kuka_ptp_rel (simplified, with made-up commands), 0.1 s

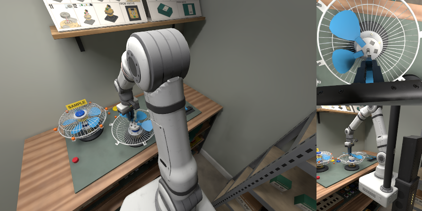R joints -4 14 117 0 49 -16, 497 29 178, 0 0 -100, -34 94 0, 13. Torso joints 519. Base. Camera -3 111 707, 66 -35 -67, -47 -88 0

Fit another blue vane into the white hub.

PTP_REL {A1 0.00, A2 0.55, A3 0.34, A4 0.00, A5 -0.88, A6 -0.16}
GRIP(0.0)
